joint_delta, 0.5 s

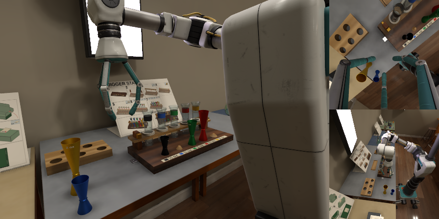R joints 119 17 -91 96 -68 94 70, 436 66 195, -2 -1 -100, -98 -18 2, 60, tips 0 -37 200, 32 18 199, -31 18 199. Torso joints 252. Base. Camera -12 303 308, 71 -67 -21, -69 -72 -3

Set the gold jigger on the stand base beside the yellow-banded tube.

R495330494323490490491501i500500500m500500500 B500500500
